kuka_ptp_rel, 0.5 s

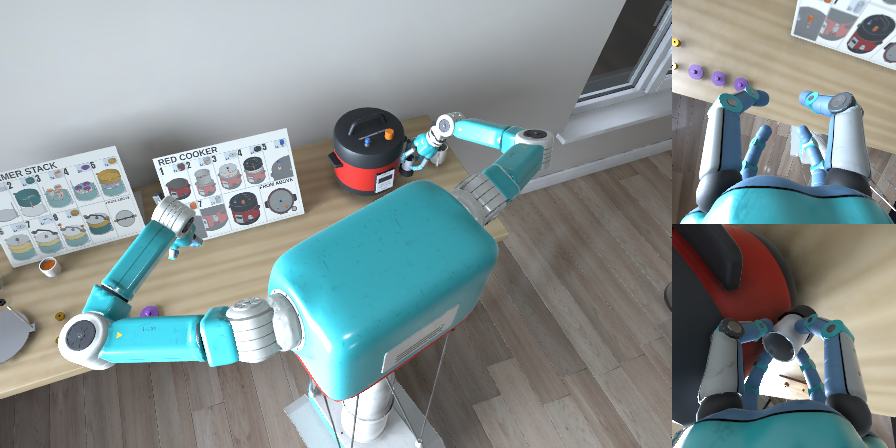R joints 18 76 -37 86 -81 45 6, 458 -492 131, 39 32 -86, -92 20 -34, 36, tips 0 -25 123, 24 0 122, 0 25 123, -25 0 122. L joints 50 70 -39 128 -114 91 18, 443 298 321, 42 1 -91, 66 -70 29, 48, tips 0 31 123, 30 0 123, 0 -31 123, -31 0 123. Torso joints 574. Base. Camera -376 372 1356, 49 -33 -80, -57 -82 -1

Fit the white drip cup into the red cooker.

R: PTP_REL {A1 0.12, A2 -1.16, A3 -0.37, A4 -1.35, A5 -0.19, A6 -0.19, A7 -0.89}
R: GRIP(21.2)
L: PTP_REL {A1 0.18, A2 -0.25, A3 -0.14, A4 -0.22, A5 -0.06, A6 0.13, A7 -0.03}
L: GRIP(48.1)
